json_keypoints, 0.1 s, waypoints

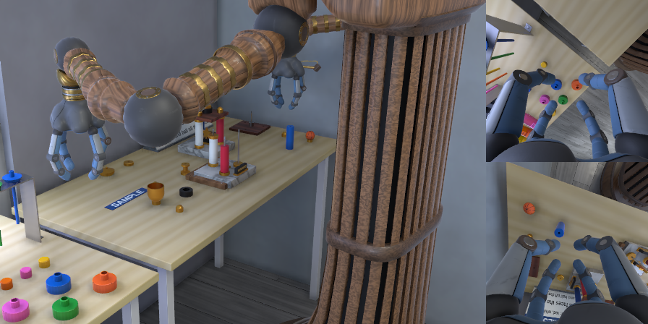R 549 -463 191, 0 0 -100, 35 94 0, 45, tips 0 -32 179, 32 0 179, 0 32 179, -32 0 179. L 445 560 269, 0 0 -100, 0 -100 0, 69, tips 0 45 179, 44 0 179, 0 -44 179, -44 0 179. Base. Camera -777 1442 874, 58 -72 -37, -77 -63 2
{"right": {"points": [549.2, -462.7, 311.1, 537.6, -493.0, 191.2, 560.4, -432.5, 191.1], "thumb": [0.0, -32.3, 179.1], "index": [32.0, 0.0, 178.8], "middle": [0.0, 32.0, 178.6], "ring": [-32.4, -0.4, 179.0]}, "left": {"points": [445.2, 559.3, 388.6, 445.1, 515.0, 268.4, 445.4, 604.2, 268.7], "thumb": [0.0, 44.6, 178.7], "index": [44.2, 0.0, 178.9], "middle": [0.0, -44.2, 178.9], "ring": [-44.2, 0.0, 178.9]}, "base": [0.0, 0.0, 0.000]}

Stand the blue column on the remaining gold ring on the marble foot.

{"right": {"points": [546.0, -485.7, 281.6, 534.4, -516.1, 161.8, 557.0, -456.6, 161.4], "index": [31.6, 0.0, 179.0], "middle": [0.0, 31.1, 178.4], "ring": [-32.5, -0.4, 179.0]}, "left": {"points": [443.5, 559.5, 388.5, 444.9, 515.0, 268.4, 445.2, 604.6, 268.6], "thumb": [0.0, 45.1, 179.1], "index": [45.2, 0.0, 179.2], "middle": [0.0, -45.3, 179.2], "ring": [-44.3, 0.0, 179.2]}, "base": [-0.7, -0.8, 0.000]}
